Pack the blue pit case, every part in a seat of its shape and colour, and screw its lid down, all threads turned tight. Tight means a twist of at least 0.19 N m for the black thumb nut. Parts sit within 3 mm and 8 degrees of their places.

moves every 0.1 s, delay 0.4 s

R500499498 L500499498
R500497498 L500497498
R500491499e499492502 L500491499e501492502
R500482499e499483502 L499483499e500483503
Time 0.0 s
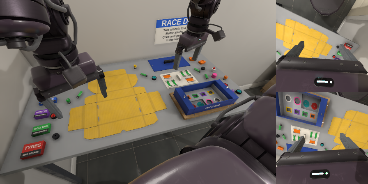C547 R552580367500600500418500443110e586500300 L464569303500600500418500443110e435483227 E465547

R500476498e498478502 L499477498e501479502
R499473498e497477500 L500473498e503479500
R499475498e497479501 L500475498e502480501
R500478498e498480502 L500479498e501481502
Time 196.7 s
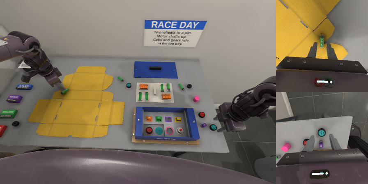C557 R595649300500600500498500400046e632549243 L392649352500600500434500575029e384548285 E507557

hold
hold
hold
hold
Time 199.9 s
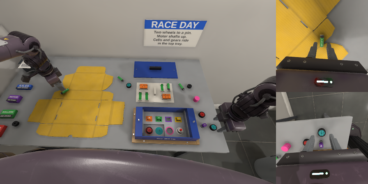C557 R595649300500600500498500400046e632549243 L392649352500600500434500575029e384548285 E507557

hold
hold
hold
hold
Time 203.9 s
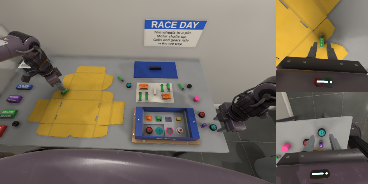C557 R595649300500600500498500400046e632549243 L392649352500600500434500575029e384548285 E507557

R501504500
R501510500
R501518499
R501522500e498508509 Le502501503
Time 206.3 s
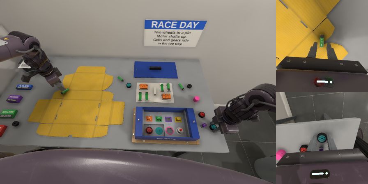C557 R596660300500600500498500400030e631552247 L392649352500600500434500575029e384548285 E507557

hold
hold
hold
hold
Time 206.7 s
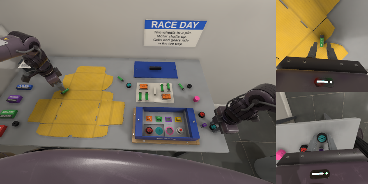C557 R596660300500600500498500400030e631552247 L392649352500600500434500575029e384548285 E507557

hold
hold
hold
hold
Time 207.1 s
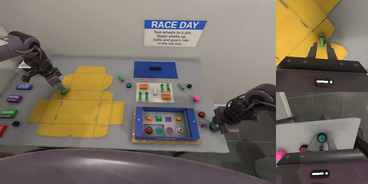C557 R596660300500600500498500400030e631552247 L392649352500600500434500575029e384548285 E507557

hold
hold
hold
hold
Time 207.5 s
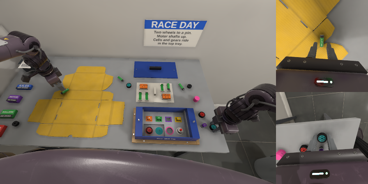C557 R596660300500600500498500400030e631552247 L392649352500600500434500575029e384548285 E507557

hold
hold
hold
hold
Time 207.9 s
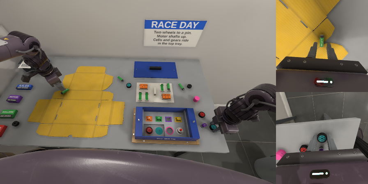C557 R596660300500600500498500400030e631552247 L392649352500600500434500575029e384548285 E507557

hold
hold
hold
hold
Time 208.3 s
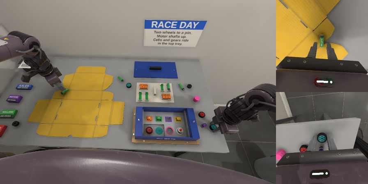C557 R596660300500600500498500400030e631552247 L392649352500600500434500575029e384548285 E507557

hold
hold
hold
hold
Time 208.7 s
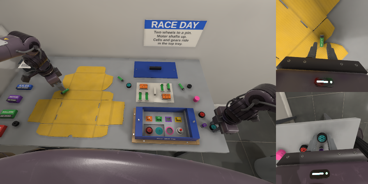C557 R596660300500600500498500400030e631552247 L392649352500600500434500575029e384548285 E507557

hold
hold
hold
hold
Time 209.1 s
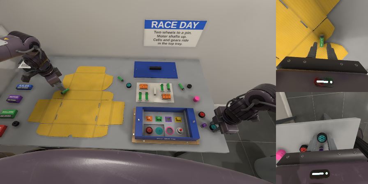C557 R596660300500600500498500400030e631552247 L392649352500600500434500575029e384548285 E507557

hold
hold
hold
hold
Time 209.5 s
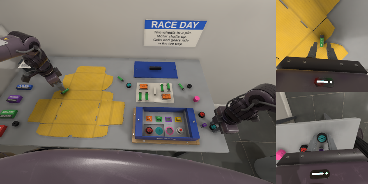C557 R596660300500600500498500400030e631552247 L392649352500600500434500575029e384548285 E507557

hold
hold
hold
hold
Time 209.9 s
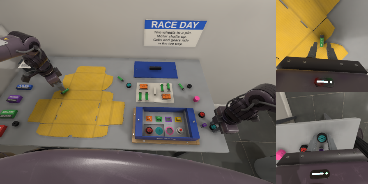C557 R596660300500600500498500400030e631552247 L392649352500600500434500575029e384548285 E507557

hold
R500493499
R500486499
R497474499
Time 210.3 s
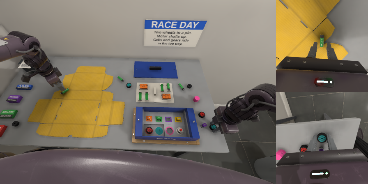C557 R596660300500600500498500400030e631552247 L392649352500600500434500575029e384548285 E507557

R492464498 L500499499500499500500
R481461498
R470464497 L499500499500499500500
R461472497 L499500500500499500500
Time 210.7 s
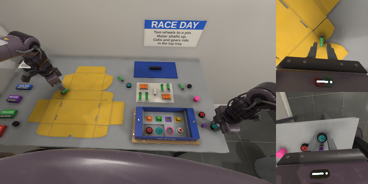C557 R595653300500600500498500400030e632551245 L392649352500600500434500575029e384548285 E507557

R455481497e492490532 L499500500500499500500
R452490496e487490540 L500500500500498500500
R451496496e483492544 L500500499e502498503
R450501496500500501500e476491548 L500499499501498500500
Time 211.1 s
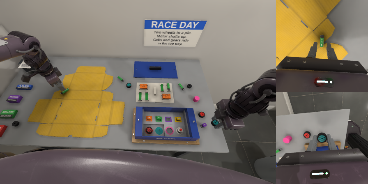C557 R583638299500600500498500400030e631548248 L391649352500600500433500574029e384548285 E507557

R450504496e471490549 L500499499
R451507496e468495547 L499500499500499500500
R451510496e464503545 L499500499500499500500
R453513496e461509541 L500499500500499500500
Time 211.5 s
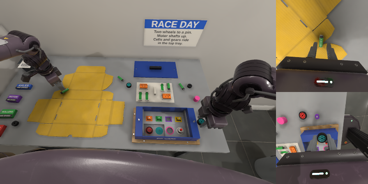C557 R562630296501600500497500400030e623538264 L393644354500600500432500573029e385542287 E507557

R456514496e459511536 L501499499
R465512497
R476510497
R487508498 L501499498500499501500
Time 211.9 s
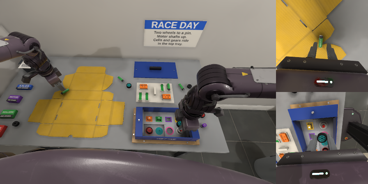C557 R543635295500600500496500400030e608539285 L393645354500600500431500572029e385543287 E507557

R495504499 L501498499
R499502499 L501498499500500500500
hold
hold
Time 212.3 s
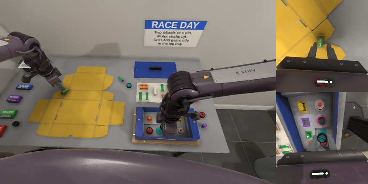C557 R527647297500600500497500400030e595549296 L391651355500600500430500571029e384549288 E507557

R501499499
L501499499
hold
R502499499 L502499499
